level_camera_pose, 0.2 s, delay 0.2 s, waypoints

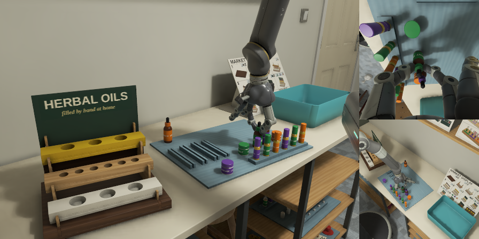R 286 385 985, 12 98 13, -50 -6 87, 16, tips 0 -21 175, 30 115 165, 0 18 177, -30 118 163. Base. Camera 475, 0 34 94, 100 0 0
R571596496512598513450494587016t500500500i500500500m500500500r500500500 B500500500

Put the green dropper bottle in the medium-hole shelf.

R571593496512598513451494587002t500511496i500495504m500484494r500492506
